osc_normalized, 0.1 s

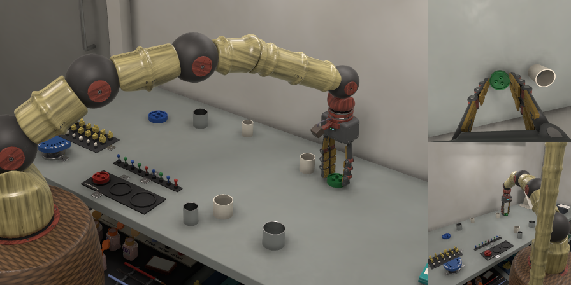R 746 -438 31, 6 -2 -100, 28 96 0, 50. Base. Camera -763 -1096 1063, 71 50 -50, 58 -82 0

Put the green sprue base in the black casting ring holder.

[0.000, 0.001, 0.021, 0.000, 0.000, 0.000, 0.31, 0.000, 0.000, 0.000]
